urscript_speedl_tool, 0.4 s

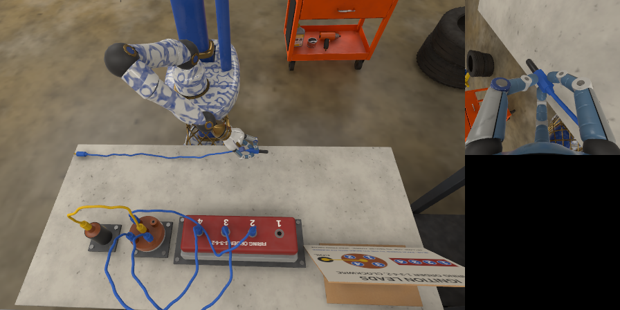R 50 943 604, 68 73 -1, -73 68 -5, 18, tips 0 -17 144, 17 7 146, -14 6 146. Base. Camera 1014, -3 85 52, 100 3 0

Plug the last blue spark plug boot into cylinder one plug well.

speedl(in_tool([0.093, -0.053, -0.044, -0.21, -0.08, -0.65]), a=5)
rq_move(249)
set_thumb([0.000, 0.000, 0.000])
set_index([0.000, 0.000, 0.000])
set_middle([0.003, 0.001, -0.002])
set_base([0.000, 0.000, 0.000])
